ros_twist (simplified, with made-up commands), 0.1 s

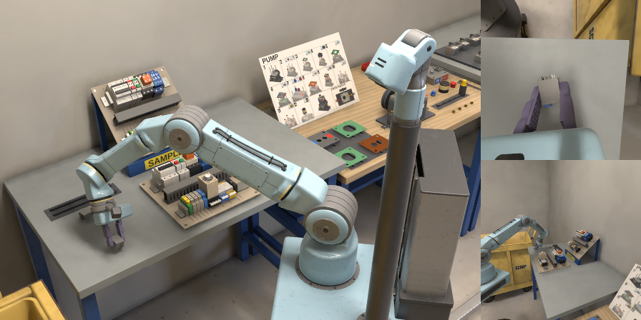R 646 10 37, -27 43 -86, 54 81 23, 27. Base. Camera 60 1122 1089, 16 -82 -55, -98 -18 -3

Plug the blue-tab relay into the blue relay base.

twist: {linear: {x: -0.101, y: -0.096, z: 0.027}, angular: {x: 0.12, y: -0.58, z: 0.34}}
gripper: {position: 0.001}
cmd_vel: {linear: {x: 0.000, y: 0.000}, angular: {z: 0.00}}
